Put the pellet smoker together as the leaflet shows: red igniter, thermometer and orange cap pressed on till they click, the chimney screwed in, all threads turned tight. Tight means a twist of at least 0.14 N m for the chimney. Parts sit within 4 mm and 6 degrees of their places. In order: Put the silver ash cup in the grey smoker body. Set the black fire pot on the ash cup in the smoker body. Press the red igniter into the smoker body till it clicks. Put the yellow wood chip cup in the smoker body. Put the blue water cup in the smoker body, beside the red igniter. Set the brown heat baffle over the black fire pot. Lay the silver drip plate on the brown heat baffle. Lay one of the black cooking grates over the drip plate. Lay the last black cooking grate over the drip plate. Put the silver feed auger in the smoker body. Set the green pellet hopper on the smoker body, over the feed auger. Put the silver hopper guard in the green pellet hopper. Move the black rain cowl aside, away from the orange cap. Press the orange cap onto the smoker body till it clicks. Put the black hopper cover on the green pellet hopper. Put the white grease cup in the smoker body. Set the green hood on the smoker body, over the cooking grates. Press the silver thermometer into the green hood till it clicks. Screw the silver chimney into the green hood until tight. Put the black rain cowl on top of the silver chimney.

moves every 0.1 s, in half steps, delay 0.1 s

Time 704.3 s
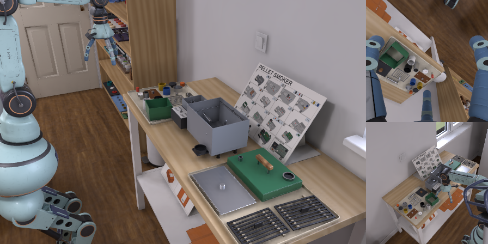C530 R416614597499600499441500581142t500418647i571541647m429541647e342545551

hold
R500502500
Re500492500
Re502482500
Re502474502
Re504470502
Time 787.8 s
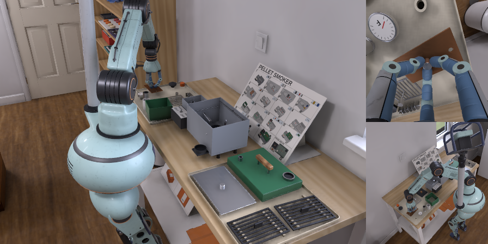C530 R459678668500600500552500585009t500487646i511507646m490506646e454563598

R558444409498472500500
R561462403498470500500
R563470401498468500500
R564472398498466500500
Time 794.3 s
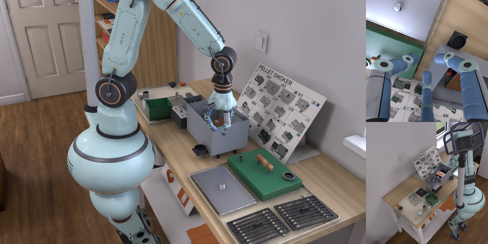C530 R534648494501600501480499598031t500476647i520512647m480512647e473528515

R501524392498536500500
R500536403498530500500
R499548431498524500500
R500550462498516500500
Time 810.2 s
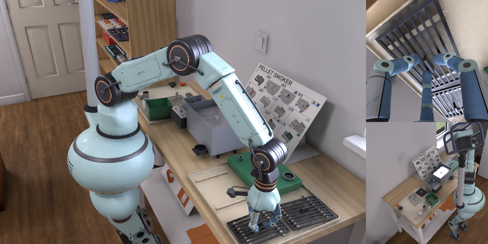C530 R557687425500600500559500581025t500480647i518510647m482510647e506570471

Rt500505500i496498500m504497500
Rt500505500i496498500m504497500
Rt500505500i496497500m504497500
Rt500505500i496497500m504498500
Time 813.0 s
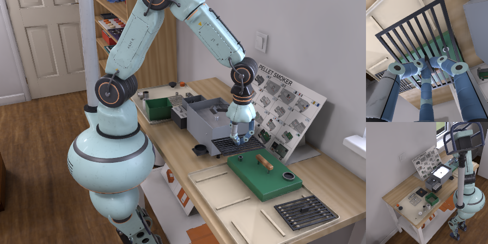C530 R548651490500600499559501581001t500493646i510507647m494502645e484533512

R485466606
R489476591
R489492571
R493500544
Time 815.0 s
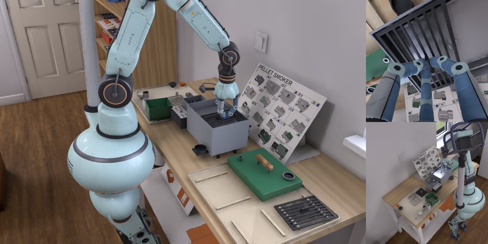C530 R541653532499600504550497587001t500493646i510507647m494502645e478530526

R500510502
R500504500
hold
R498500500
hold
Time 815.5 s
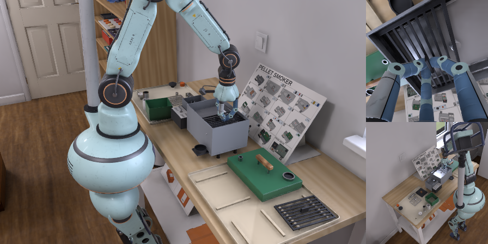C530 R541654532499600504550497587001t500494646i510507647m494502645e479530526

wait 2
Rt500516490i478486484m519490486
R500498500t500506497i492495496m507496496
Rt500499500i501500500m499500500
Rt500497500i503502500m497502500
R500500500t500495500i504502500m496503500
Rt500488500i510505499m490507501
Rt500487500m489508501
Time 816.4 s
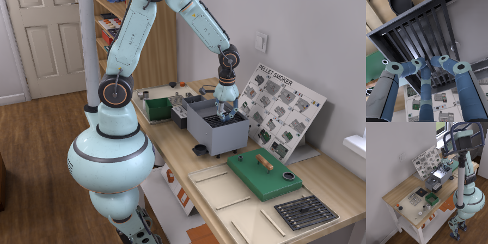C530 R541654532499600504550497587007t500490646i513509647m491503645e479530526

Ri505502499
Rt500493500i501500500m496504501
hold
Rt500497501
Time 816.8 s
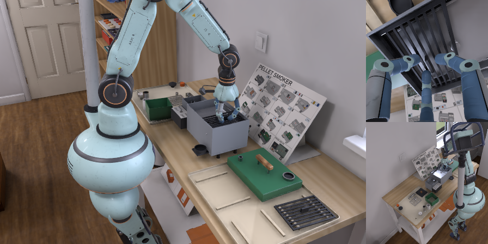C530 R541654532499600504550497587030t500477646i520512646m481511646e479530526

hold
Rt500499501
Rt500500501
hold
R500496500
R500474500
R503452493t500501500
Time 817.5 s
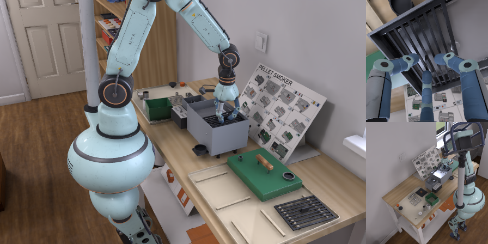C530 R541652532499600504550497587030t500476647i520512646m481511647e477530526

R520454464500502500500
R543472430498504502500
R558496409498504502500
R563512403498506500500
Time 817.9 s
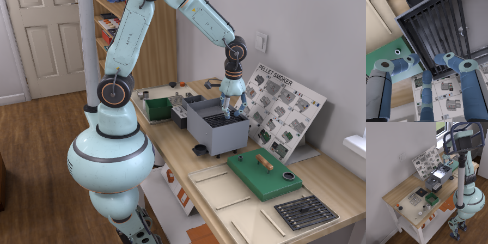C530 R547645522499600504551497586029t500477647i520512646m481511647e477529524

R561520403498506498500
R561524401498506498500
R563526401498508498500
R561526401498508498500
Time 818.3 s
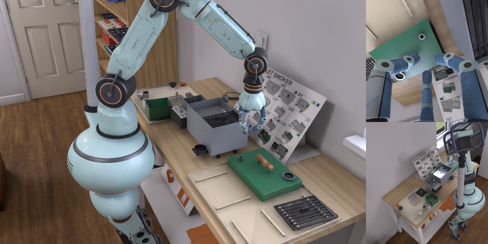C530 R560649500499600504555498583029t500477647i520512646m481511647e490536515

R562526399498508498500
R563526401496508499500
R563526403496506499500
R561526401498506498500
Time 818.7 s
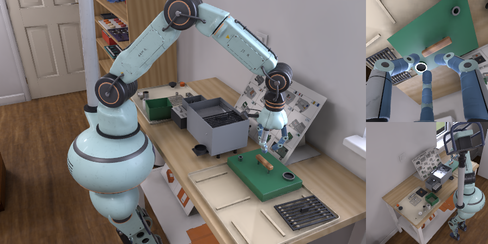C530 R574655479499600503560499580029t500477647i520512646m481511647e502547505

R562526399497508496500
R561526403497508496500
R561526403498506498500
R559524405498504498500
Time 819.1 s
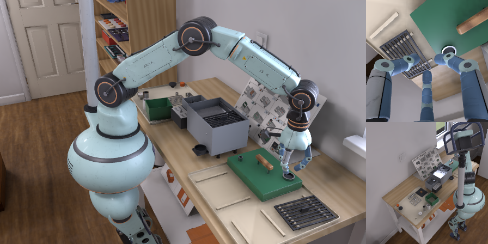C530 R587660457499600502564499577029t500477647i520512646m481511647e513563493

R552522421498504498500
R539518441
R521510468
hold
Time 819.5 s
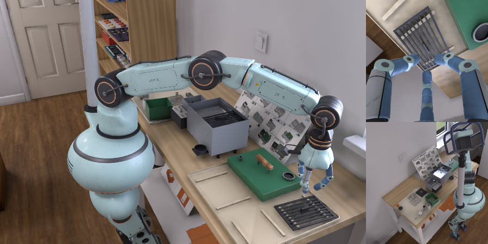C530 R597664441499600501566499576029t500477647i520512646m481511647e521585482

R502500500
hold
hold
R502526500
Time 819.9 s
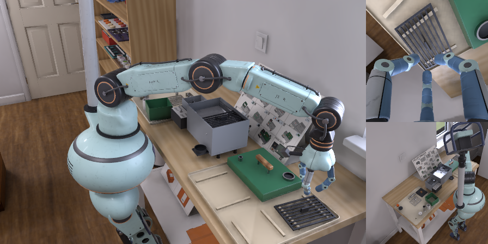C530 R597664441500600501565499576029t500477647i520512646m481511647e521588481

R502552500
R502574500498500500500
R502580500
R500576502
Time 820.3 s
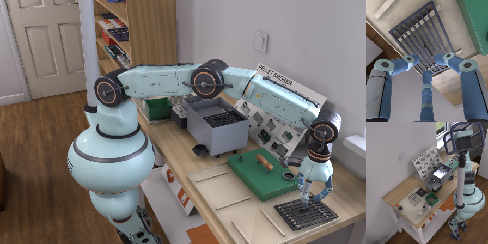C530 R597677441499600500565500576029t500477647i520512646m481511647e523592480

R500558500
R500532500
R500510500
hold
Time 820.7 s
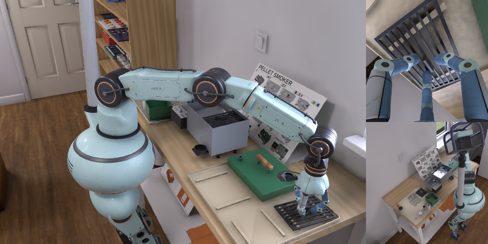C530 R597687441500600500565500576029t500477647i520512646m481511647e524598480

hold
Rt500506500i496498500m504497500
hold
Rt500506500i496497500m504497500
Rt500506500i496497500m505497500
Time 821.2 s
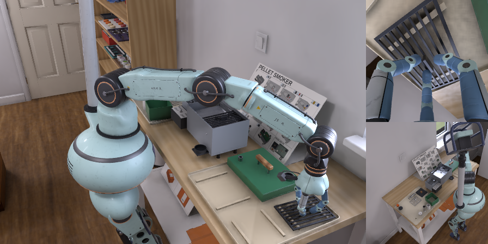C530 R597687441500600500565500576023t500481647i517510646m483510647e524598480

Rt500506500i496497500m505498500
Rt500506500i496498500m505498500
Rt500506499i496498500m505497500
Rt500506499i496498500m505497500
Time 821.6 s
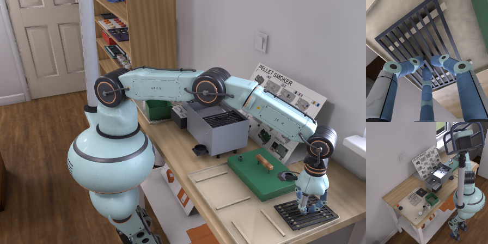C530 R597687441500600500565500576011t500488647i513507647m488507647e524598480

Rt500506500i499500500m505497500
Rt500504499i499499499m502499499
Rt500509495i488493493m511494493
Rt500516489i477486485m521488484
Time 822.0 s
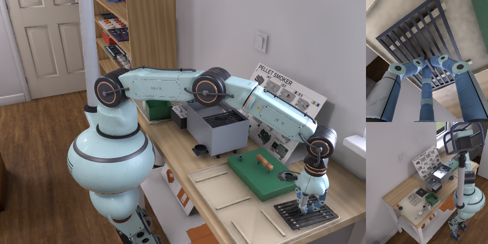C530 R597687441500600500565500576006t500492648i513508647m492504647e524598480

Rt500522485i470482477m527485477
Rt500518488i474485481m523487482
R500494500t500514491i479488486m518491487
R500484500
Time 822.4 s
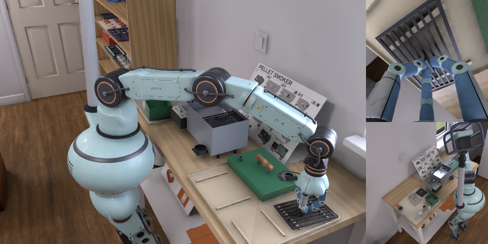C530 R597687441500600500565500576001t500494646i511507646m494502645e524598480

R500464500
R498440500
R490420516t500516490i477486484m520489485
R478410538500498500500t500519488i475484481m523488482
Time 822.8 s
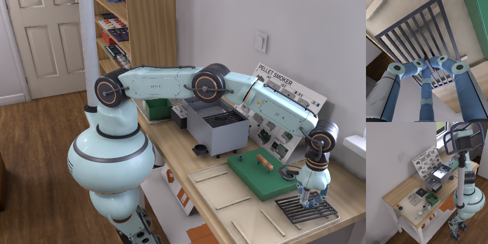C530 R597680441500600500565500576001t500493646i511507646m494502645e523594480

R464418563t500521486i472483478m525487479
R453434583500498500500
R446452594
R442462601500498502500
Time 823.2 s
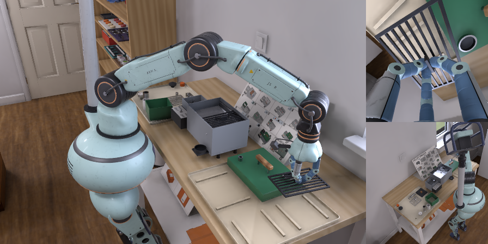C530 R590663453501600500564500576001t500494646i511507646m494502645e516570489

R442470603
R440474605502498502500
R440474603502498502500
R440472603500496502500
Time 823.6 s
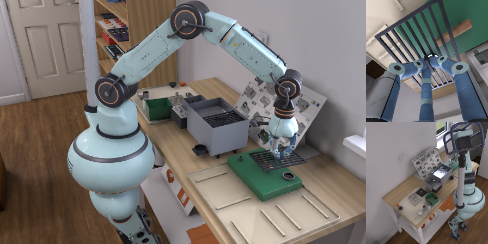C530 R576656478501600500563500577001t500494646i510507646m494502645e503547505

R443474600
R444474602502498502500
R444474602
R443474600500498502500
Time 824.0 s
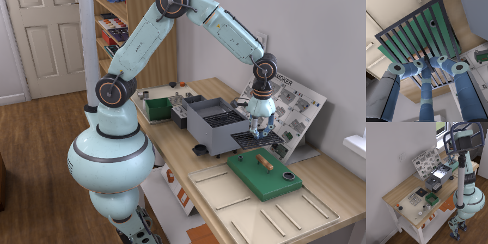C530 R563650500501600500562500579001t500494646i510507646m494502645e491537516

R442474603500496502500
R442474605
R442474603502498502500
R442474603503498504500
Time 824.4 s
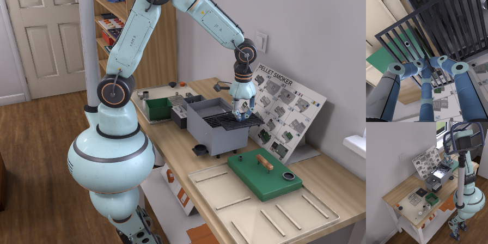C530 R552645520500600499561501580001t500494646i510507646m494502645e481531523

R442474605
R442476605502498502500
R445486598
R449498596502498502500
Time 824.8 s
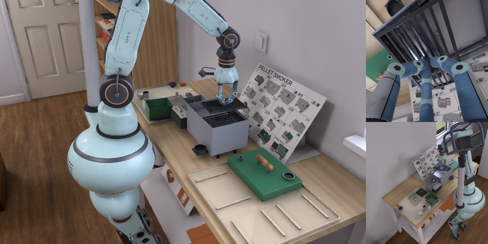C530 R539640542500600499560501580001t500494646i510507646m494502645e470527528

R460516576
R477534544
R491534522
hold
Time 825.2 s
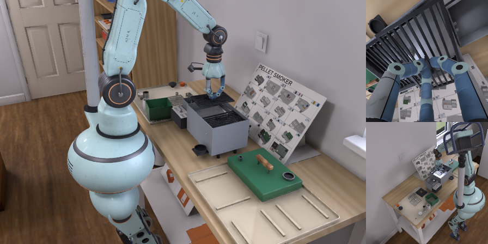C530 R531644557499600499559501581001t500494646i510507646m494502645e467527532

hold
R500498500
hold
R499506496502494500500
